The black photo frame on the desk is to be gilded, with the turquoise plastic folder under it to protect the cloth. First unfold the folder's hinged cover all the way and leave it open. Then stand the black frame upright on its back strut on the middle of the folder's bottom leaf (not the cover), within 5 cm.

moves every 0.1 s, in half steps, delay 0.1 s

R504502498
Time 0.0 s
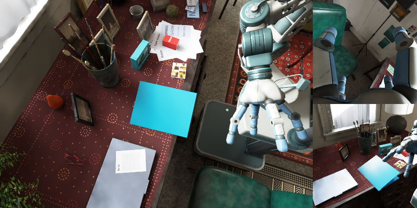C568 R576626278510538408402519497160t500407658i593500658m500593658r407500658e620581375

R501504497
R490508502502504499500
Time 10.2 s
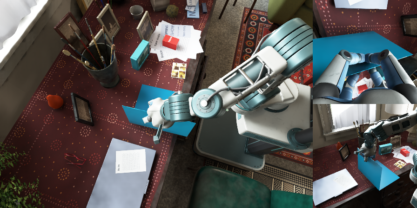C568 R497674309469592523458465584000t500491655i509500655m500510656r489500655e580582317

Rt501526481i462499466m502462467r533499474
R504500500t501526481i462499466m502462467r533499474
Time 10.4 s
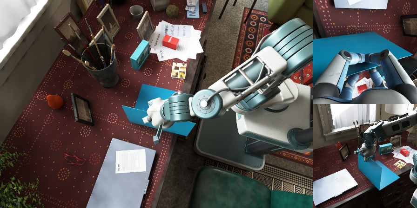C568 R497674309468592523458465584000t500491655i509500655m500510656r489500655e580582317

R503500497t501518489i473500480m502473481r523499485
R499502487503498501500t500504498i493500496m501493496r506500497
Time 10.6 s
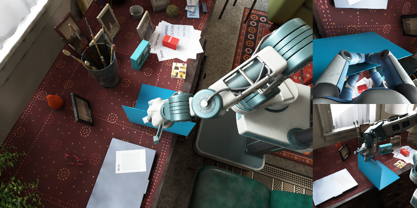C568 R497674309468592523458465584000t500491655i509500655m500510656r489500655e580582317

R494504472504494500500t500498500i502500500m500502500r498500500
R490506452506490499500t500497500i503500500m500503500r497500500
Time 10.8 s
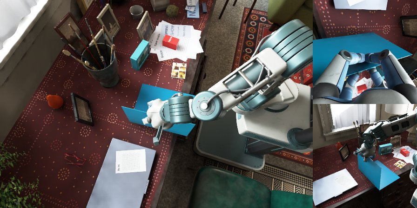C568 R496674307468592524457464583003t500490656i511500656m500512656r488500656e579582315

R486512438506486498500t500493500i506500500m500506500r493500500
R486518428503484497500t500478500i521500500m500521500r478500501
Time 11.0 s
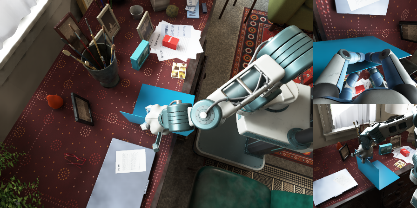C568 R494675300468592524452462580008t500487656i513500656m500514656r486500655e576584310

R486520423500484496500t500467500i537500500m500537499r464500501
R486524417496484495500t500467501i535500501m500535500r467500501
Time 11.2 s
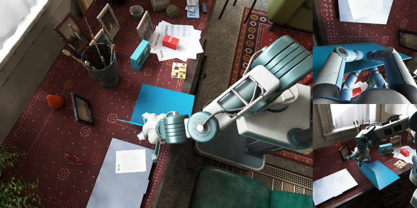C568 R493677294468592523448463577029t500475656i523500656m500523657r476500656e574585308

R483528416490486498500i523500501m500522501r479500501
R483532420482496503500t500491501i509500501
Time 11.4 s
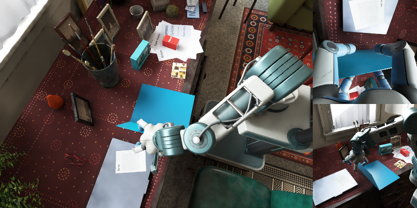C568 R491680285469593519443465575074t500454657i546500657m500547657r454500657e571587303

R484534428475504509500
R486540437470508511500i501500500
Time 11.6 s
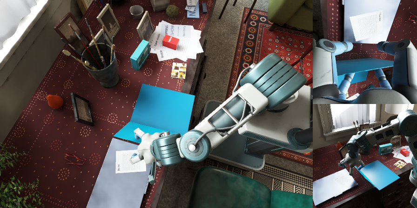C568 R488683276467594513444470577084t500449657i551500657m500551657r449500658e568589300

R487548445468508512500
R491556454468510512500
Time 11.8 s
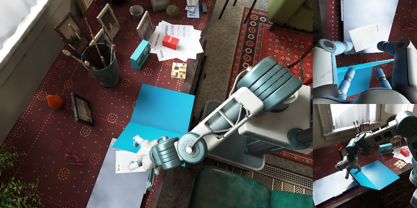C568 R486689268463593502448478583084t500448658i551500657m500552658r449500658e565591298

R493560464468510512500
R496560476472508510500
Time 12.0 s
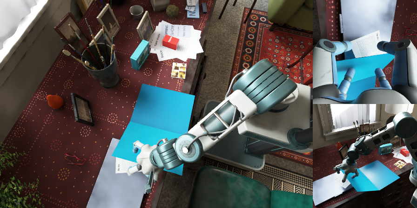C568 R485694264460591495451483586084t500448658i551500657m500552658r449500658e564591298

R498554486476508510500
R500546491483506507500
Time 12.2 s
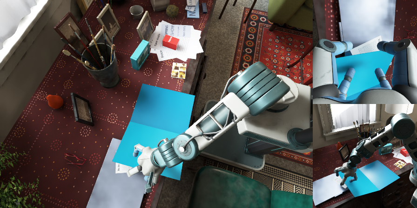C568 R484701261455588487455491589084t500448658i552500657m500552658r449500658e561594297

R502534495489504505500
R501522497
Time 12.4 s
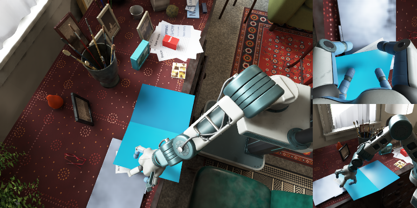C568 R484705260453587484457493590084t500448658i552500657m500552658r449500658e559595296

R504514498496500502500
R504506498
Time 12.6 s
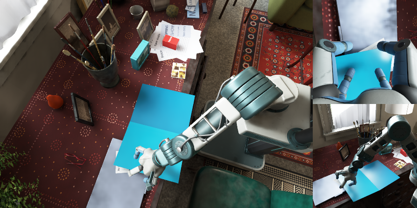C568 R484706260453587483457494590084t500448658i552500657m500552658r449500658e559596296

hold
hold
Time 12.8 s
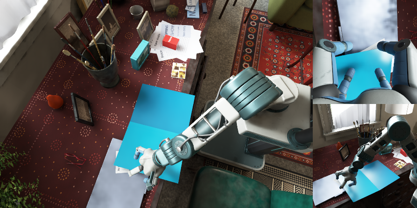C568 R484707260453586483457495590084t500448658i552500657m500552658r449500658e558596296

R500488504t500492500i508500500m500508500r492500500
R495474509t500480500i520500500m500520500r480500500
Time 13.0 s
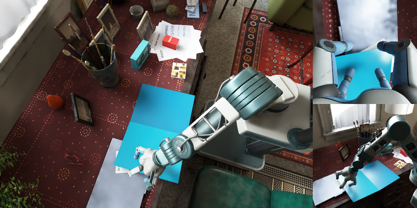C568 R483706260453586483457495590087t500447658i553500657m500553658r447500658e559596296

R486458519499500503500t500469500i531500500m500531500r469500500
R477446527t500467500i534500500m500534500r466500500
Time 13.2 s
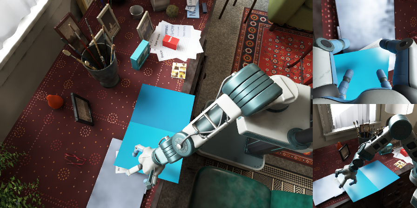C568 R482702262452586482457494590120t500430658i568500658m500568658r432500658e560594299

R467442540498502505500i525500499m500525499r475500499
R455448552495504509500t500489499i514500499r486500499
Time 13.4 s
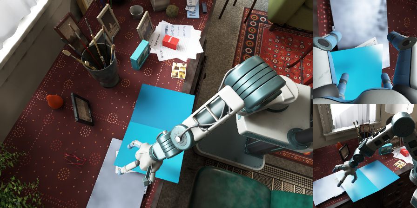C568 R479697265451585482457494590153t500413658i584500658m500585659r415500659e561593301

R447460564493504509500
R440468572493502509500t500499500
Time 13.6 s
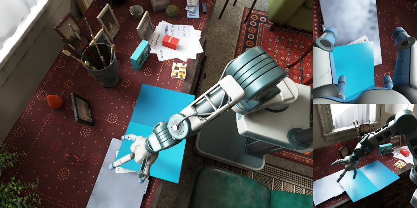C568 R474691271448583481459495591160t500407658i592500657m500593658r407500658e561591306

R436472574492502512500
R437476575492504512500
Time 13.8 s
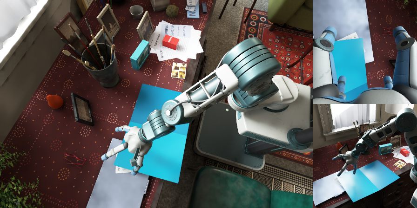C568 R467688279445581480459495591160t500407658i593500657m500593657r407500658e560590312

R437480575492504512500
R437482575493504514500
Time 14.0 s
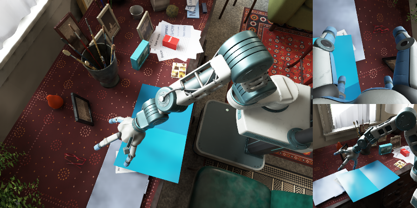C568 R460685287441578478461496592160t500407658i593500657m500593657r407500658e557591317

R436490578493504514500
R435494576492502512500
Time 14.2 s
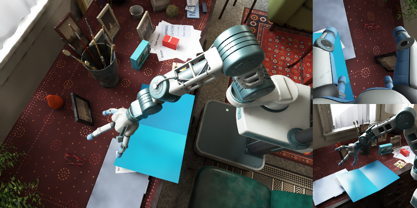C568 R452684295437574477462496593160t500407658i593500657m500593657r407500658e555592322

R436500578492502512500
R436504578492504512500
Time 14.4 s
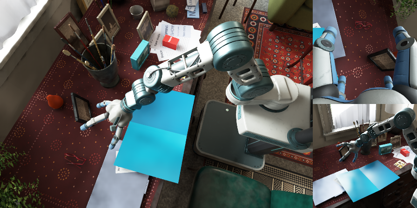C568 R443683306433570476464498593160t500407658i593500657m500593657r407500658e549595331

R438504577492504512500
R437504575493502514500
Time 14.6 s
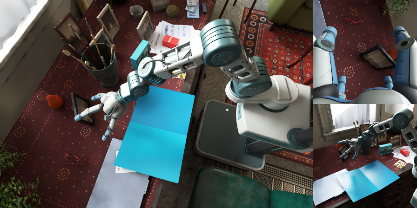C568 R436683314430567475465499594160t500407658i593500657m500593657r407500658e545599336

R443504569495502513500
R452504560494502511500
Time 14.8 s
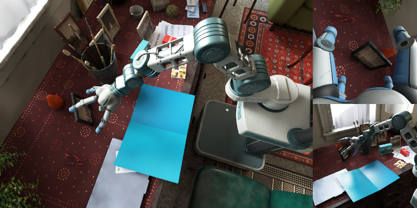C568 R429684323427563474466499594160t500407658i593500657m500593657r407500658e541603341

R466502543495502509500
R480500528
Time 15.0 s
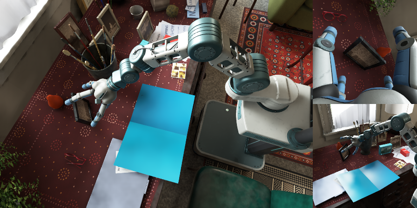C568 R425684327425560474466499594160t500407658i593500657m500593657r407500658e539605343

R492500512
hold
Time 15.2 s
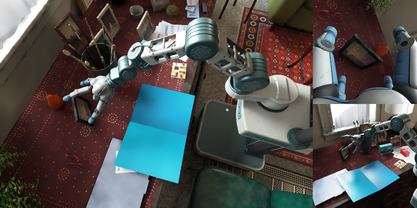C568 R423684330424560473467500594160t500407658i593500657m500593657r407500658e537608346

hold
hold
Ri502500499r498500499
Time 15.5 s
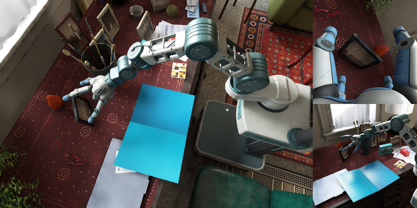C568 R423684330424559473467500594160t500407658i593500657m500593657r407500658e537608346

R504500498498500501500i510500496r490500495
Ri519500490r479500488
Ri521500488r479500488
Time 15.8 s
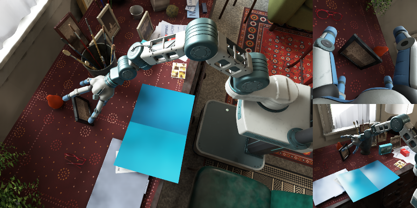C568 R423684329424559473467500594160t500407658i596500656m500593657r404500657e537608346

R506500498r481500487
Ri514500490r486500489
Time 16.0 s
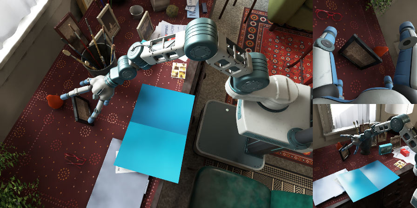C568 R423684330424559473467500594160t500407658i609500650m500593657r390500649e537608346

Ri510500491
hold
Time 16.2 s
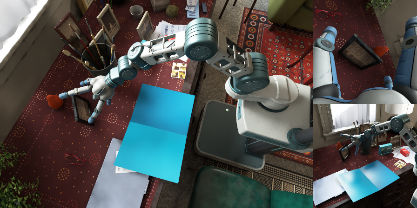C568 R423684329424559473467500594160t500407658i619500643m500593657r379500641e537608346

hold
R490512502501502502500
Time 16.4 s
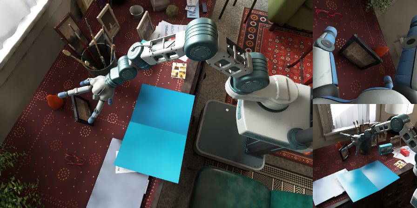C568 R423684329424559473467500594160t500407658i623500639m500593657r377500639e537608346

R476524504
R466534502
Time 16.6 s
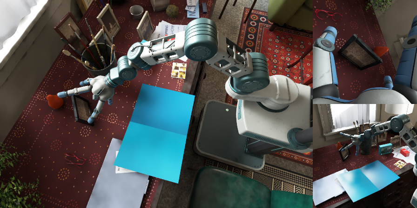C568 R421686330423559474467500595160t500407658i624500638m500593657r376500638e535612346

R462536499
R465534494
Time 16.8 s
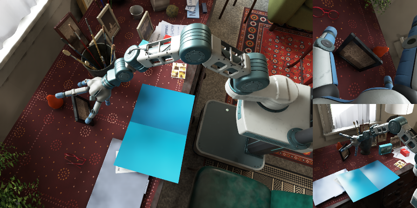C568 R416689330424559474467500595160t500407658i624500638m500593657r376500638e532618346

R468532488
R475526487
